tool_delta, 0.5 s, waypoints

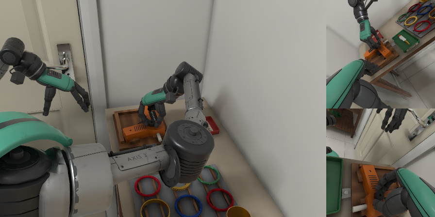R -18 601 757, -1 100 -2, -94 0 35, 19, tips 16 30 124, 24 63 125, 7 65 125, -10 43 56, -22 42 51. L -277 530 718, 0 100 0, -97 0 -25, 96, tips 15 12 123, 21 -106 124, 4 -106 125, -13 -107 122, -28 -104 102. Base. Camera 659, 2 58 81, 100 -3 0

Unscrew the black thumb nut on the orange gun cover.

R500501502500500601508t500497500i500505500m500504500r500500501l500500500 L500500500 B500500500
